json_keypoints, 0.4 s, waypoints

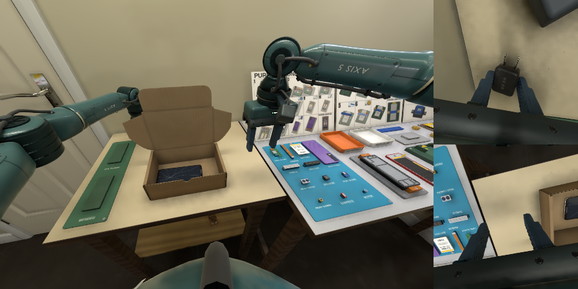R 429 -123 155, -1 -1 -100, -21 98 0, 58. L 685 303 20, 28 -4 -96, -95 13 -28, 38. Base. Head 0 38. Camera 115 0 400, 79 0 -61, 0 -100 0
{"right": {"points": [429.5, -122.5, 275.0, 436.6, -161.2, 155.2, 420.6, -85.1, 154.9]}, "left": {"points": [652.1, 307.4, 135.0, 657.8, 306.6, 11.7, 712.7, 299.3, 27.8]}, "base": [0.0, 0.0, 0.000], "head": [0.000, 0.662]}

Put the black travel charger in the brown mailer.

{"right": {"points": [430.1, -122.2, 274.7, 437.1, -160.9, 154.9, 421.1, -84.9, 154.6]}, "left": {"points": [639.1, 309.7, 169.6, 662.2, 305.0, 51.4, 682.1, 301.9, 57.3]}, "base": [0.0, 0.1, 0.000]}
